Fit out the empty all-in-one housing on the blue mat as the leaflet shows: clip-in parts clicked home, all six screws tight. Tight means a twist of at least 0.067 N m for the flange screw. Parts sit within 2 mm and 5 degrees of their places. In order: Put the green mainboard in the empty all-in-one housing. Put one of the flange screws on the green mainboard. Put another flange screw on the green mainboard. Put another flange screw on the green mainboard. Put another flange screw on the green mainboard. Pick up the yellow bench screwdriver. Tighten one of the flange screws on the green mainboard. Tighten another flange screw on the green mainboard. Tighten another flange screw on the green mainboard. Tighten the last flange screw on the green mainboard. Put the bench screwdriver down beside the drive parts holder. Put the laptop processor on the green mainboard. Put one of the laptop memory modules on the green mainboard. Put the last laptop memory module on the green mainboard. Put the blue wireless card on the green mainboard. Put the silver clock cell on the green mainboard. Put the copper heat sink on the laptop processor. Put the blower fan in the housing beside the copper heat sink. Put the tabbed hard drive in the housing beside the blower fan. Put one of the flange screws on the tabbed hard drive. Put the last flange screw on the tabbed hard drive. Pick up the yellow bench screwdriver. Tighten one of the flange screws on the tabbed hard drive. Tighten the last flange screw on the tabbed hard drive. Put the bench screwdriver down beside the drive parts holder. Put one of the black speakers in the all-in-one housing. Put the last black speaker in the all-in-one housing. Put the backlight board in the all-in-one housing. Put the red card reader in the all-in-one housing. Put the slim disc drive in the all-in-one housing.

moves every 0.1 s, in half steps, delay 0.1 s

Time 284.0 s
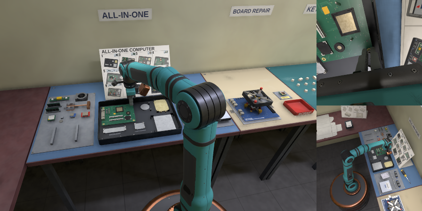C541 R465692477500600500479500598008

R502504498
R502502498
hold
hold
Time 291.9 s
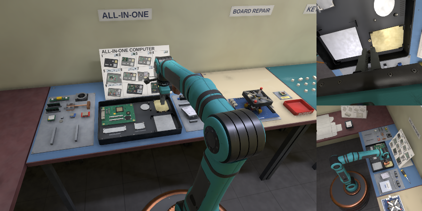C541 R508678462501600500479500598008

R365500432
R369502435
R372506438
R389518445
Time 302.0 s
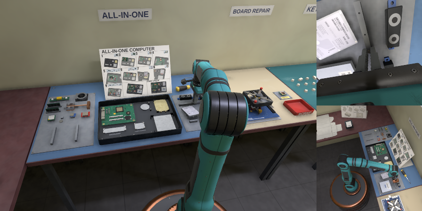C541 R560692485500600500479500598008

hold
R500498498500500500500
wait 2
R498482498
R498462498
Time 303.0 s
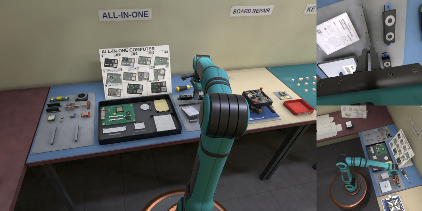C541 R559683485500600500479500598008

R393466456
R376480449
R364490446
R360494445
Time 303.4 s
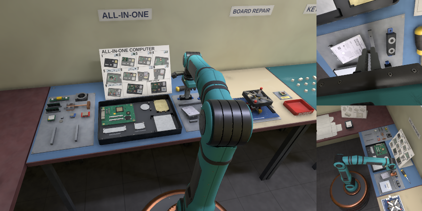C541 R543678478500600500479500598008

R358498445
R358498445
R359498443
R359500443
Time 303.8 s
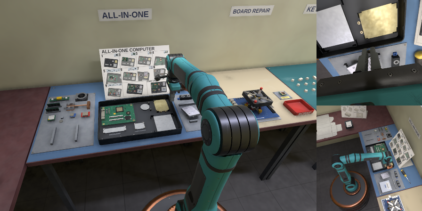C541 R521678470501600500479500598008

R359500443
R358498445
R358498445
R358498445
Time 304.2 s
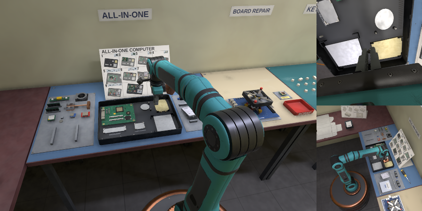C541 R499678462501600500479500598008

R359498443
R359498443
R357498442
R358500445
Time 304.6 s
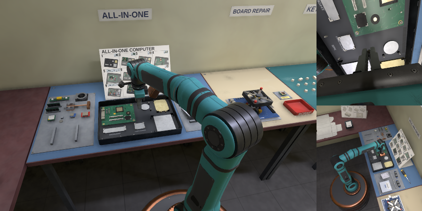C541 R477678453501600500479500598008

R358500445
R358500445
R360500445
R366506447
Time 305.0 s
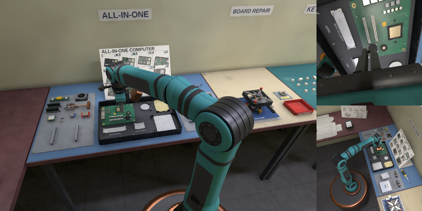C541 R454678445501600500479500598008

R381516452
R402530460
R434546473
R463556484
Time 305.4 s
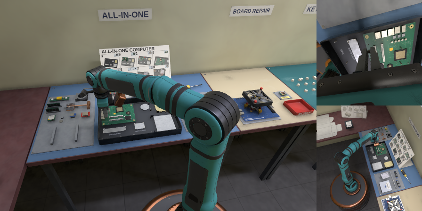C541 R436681437500600500479500598008

R485552493
R497540497
R500524498
hold
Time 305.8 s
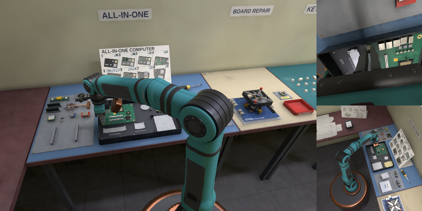C541 R433689436500600500479500598008

hold
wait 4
R504498499
hold
hold
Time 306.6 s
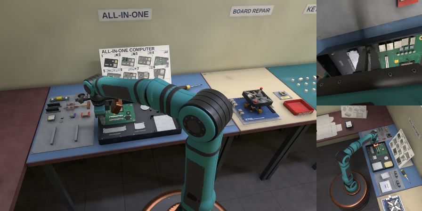C541 R433690436500600500479500598008

R502496498
hold
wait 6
R502502498
R502506498
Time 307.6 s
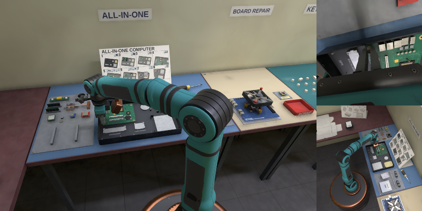C541 R433690436500600500479500598008

R502508498
R502508500
R502508498
R502506498
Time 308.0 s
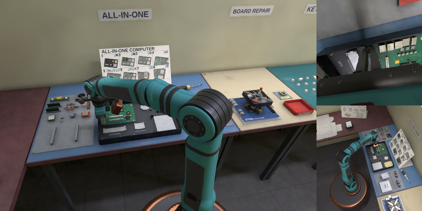C541 R433692436500600500479500598008

R502506498
R500506498
R500506498
R500504498
